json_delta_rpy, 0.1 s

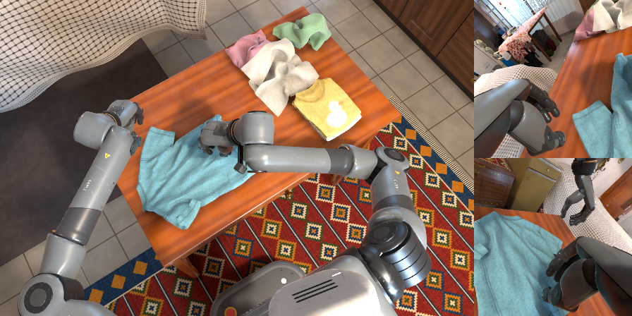R 517 -67 864, 0 -1 -100, 79 61 0, 17, tips 17 30 123, 25 63 124, 6 65 124, -14 65 121. L 694 94 864, 1 0 -100, -78 62 -1, 24, tips 17 -27 123, 25 -67 125, 6 -67 124, -14 -67 121. Base. Camera 143 74 1834, 32 -17 -93, -50 -87 -1

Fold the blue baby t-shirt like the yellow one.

{"right": {"position": {"x": -9.0, "y": 11.7, "z": -0.8}, "rotation": {"roll": 0.1, "pitch": 0.1, "yaw": 1.6}, "grip": 0.16, "thumb": {"thumb_x": 0.0, "thumb_y": -2.9, "thumb_z": 1.8}, "index": {"index_x": 0.0, "index_y": 0.7, "index_z": 1.0}, "ring": {"ring_x": 0.1, "ring_y": -1.1, "ring_z": 0.0}}, "left": {"position": {"x": 0.4, "y": -5.1, "z": -3.9}, "rotation": {"roll": 0.0, "pitch": 0.0, "yaw": -0.4}, "grip": 0.23}}
